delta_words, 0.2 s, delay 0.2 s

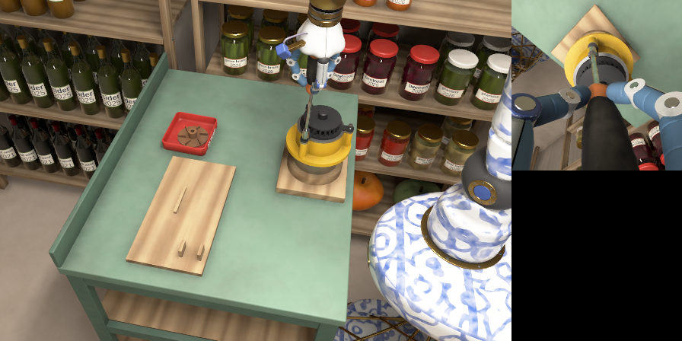R 134 561 761, 0 100 7, -10 -7 99, 18, tips 0 -14 146, 17 9 145, -16 9 146. Base. Camera 879, 2 73 68, 100 -3 0

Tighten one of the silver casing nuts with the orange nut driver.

R left 3 down 1 away 1 tipnear 1 cw 57 tipleft 1 close 15t500505498i473495485m527494485 B500500500
